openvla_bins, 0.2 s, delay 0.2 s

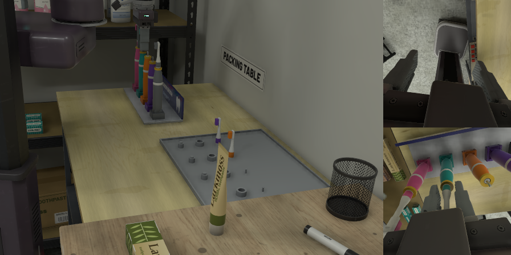R -163 -275 1549, -5 92 40, 32 39 -86, 27. L -549 -370 1378, -5 92 39, 100 6 -3, 94. Base. Camera 549, 5 -92 -39

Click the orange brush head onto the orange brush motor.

124 127 126 128 128 128 73 128 128 128 128 128 128 255 128 128 128
